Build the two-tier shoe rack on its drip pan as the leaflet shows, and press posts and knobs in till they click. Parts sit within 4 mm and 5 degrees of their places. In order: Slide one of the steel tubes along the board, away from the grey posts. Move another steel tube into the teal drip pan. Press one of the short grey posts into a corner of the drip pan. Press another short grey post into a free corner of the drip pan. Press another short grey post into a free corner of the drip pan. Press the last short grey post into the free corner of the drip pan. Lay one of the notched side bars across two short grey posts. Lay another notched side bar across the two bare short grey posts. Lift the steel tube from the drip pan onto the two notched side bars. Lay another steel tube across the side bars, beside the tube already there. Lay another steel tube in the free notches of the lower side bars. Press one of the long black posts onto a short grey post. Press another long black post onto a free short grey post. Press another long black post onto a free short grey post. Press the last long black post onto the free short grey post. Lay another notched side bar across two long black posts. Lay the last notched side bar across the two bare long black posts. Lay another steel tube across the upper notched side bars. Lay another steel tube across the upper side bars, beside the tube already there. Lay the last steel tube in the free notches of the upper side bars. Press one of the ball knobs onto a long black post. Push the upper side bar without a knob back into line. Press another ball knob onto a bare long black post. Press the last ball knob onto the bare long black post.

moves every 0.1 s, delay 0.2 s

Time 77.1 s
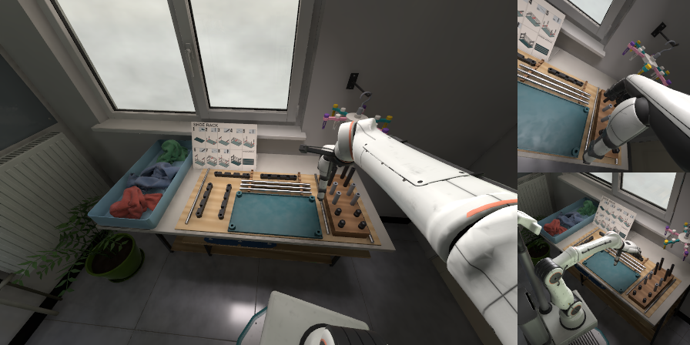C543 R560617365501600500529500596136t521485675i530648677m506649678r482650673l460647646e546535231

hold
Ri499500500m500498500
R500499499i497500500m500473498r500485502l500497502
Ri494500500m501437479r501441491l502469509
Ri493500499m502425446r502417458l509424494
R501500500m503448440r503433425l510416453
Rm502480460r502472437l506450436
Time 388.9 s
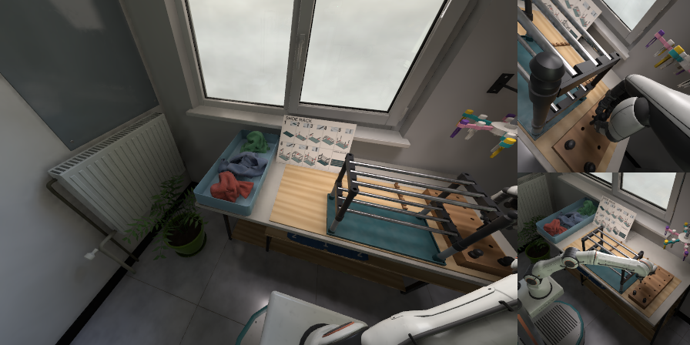C543 R705627333500600499499501600013t522547676i534580678m509583678r486557585l470557577e612567268

R479438502
R474439502500501501500t501515496r499502498l500501498
R470442503500501501500
R465445504501501501500
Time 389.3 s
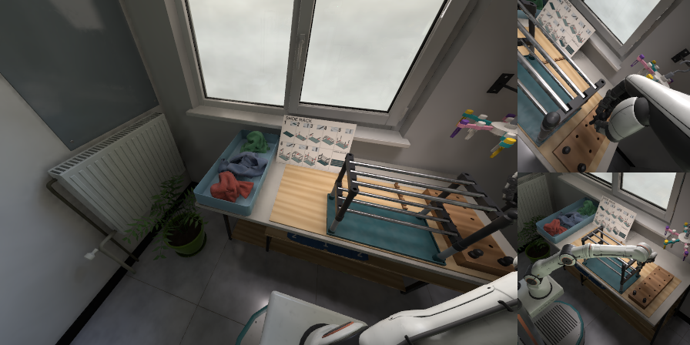C543 R698600334501600499500501600013t522548676i533581678m509583678r486558581l469558573e608562268

R461446504501501500500r500502499
R457449504500502500500
R454454504500502501500
R452458505500502501500
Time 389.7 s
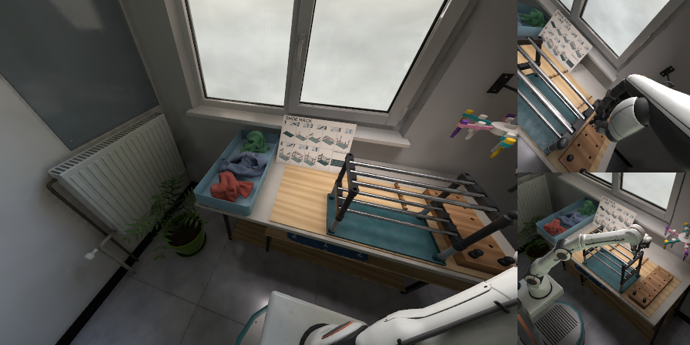C543 R683576336501600501503499600013t522547676i533581678m509583678r486561579l469559572e597552267

R448460506
R445464506501502500500
R444468506501502500500
R441471506501502501500
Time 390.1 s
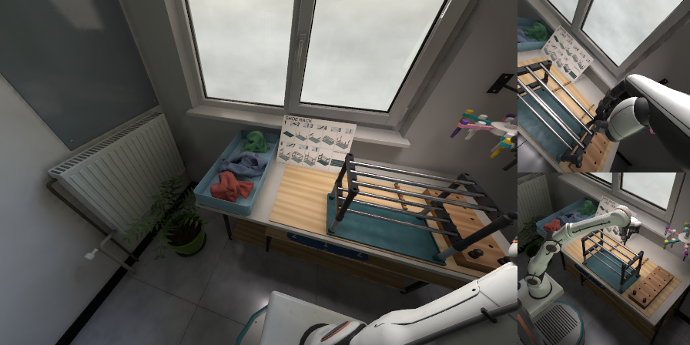C543 R661558339501600501506499600013t522547676i533581678m509583678r486561579l469559572e580542263

R440474506501502501500
R439478506501502500500
R439481506500502500500
R437484507500502501500
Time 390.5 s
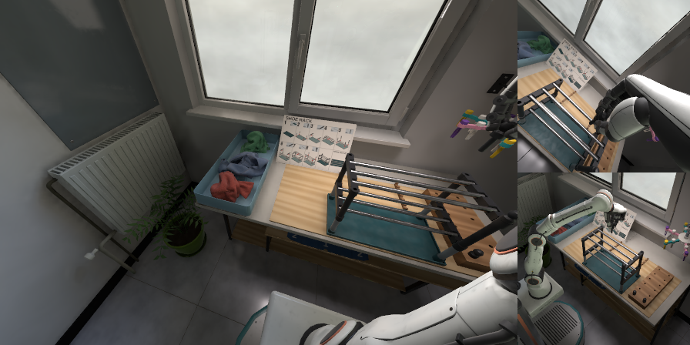C543 R636547341501600502510497600013t522547676i533581678m509583678r486561579l469559572e561535256

R436487507501502501500
R437495507501502500500
R439505506501502500500
R445520506501502501500
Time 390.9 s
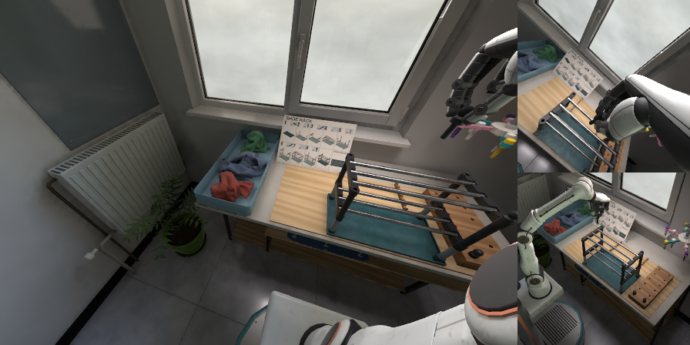C543 R609541344502600503513497599013t522547676i533581678m509583678r486561579l469559572e546534246

R454534505
R466548503501501501500
R478556502
R489561501
